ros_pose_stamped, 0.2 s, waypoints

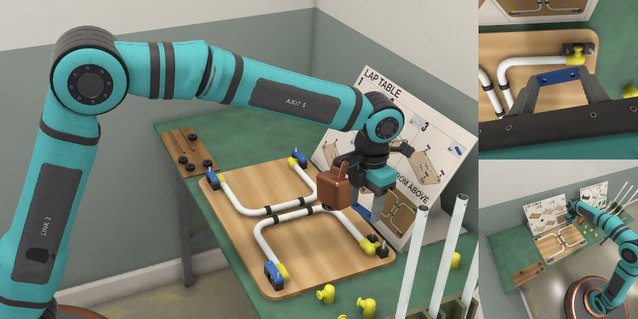R 795 -159 807, 0 0 -100, 11 -99 0, 59. Camera 138 -903 1546, 36 76 -54, 90 -44 -1
pose: {position: {x: 0.7945, y: -0.1590, z: 0.8070}, orientation: {x: -0.998, y: -0.057, z: 0.001, w: 0.001}}
gripper: {position: 0.0589}

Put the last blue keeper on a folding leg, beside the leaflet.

pose: {position: {x: 0.8089, y: -0.1989, z: 0.8062}, orientation: {x: -0.999, y: 0.035, z: -0.002, w: 0.000}}
gripper: {position: 0.0489}
